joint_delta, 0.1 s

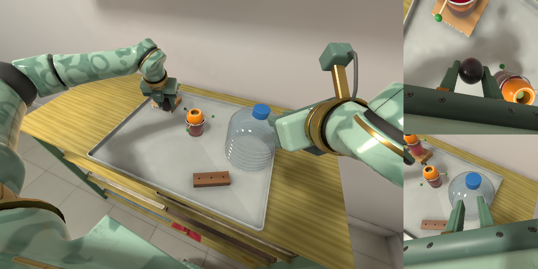R joints 120 28 -98 134 -151 84 -132, 443 -2 262, 69 38 -62, 62 -75 24, 24. L joints 90 64 -85 104 -140 96 33, 532 373 113, 30 12 -95, 35 -94 -1, 39. Torso joints 317. Base. Head 26 48. Camera 145 35 491, 60 30 -74, 44 -90 0

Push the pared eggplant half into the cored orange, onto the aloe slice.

R500501500500500500500500 L530456504518510534462496
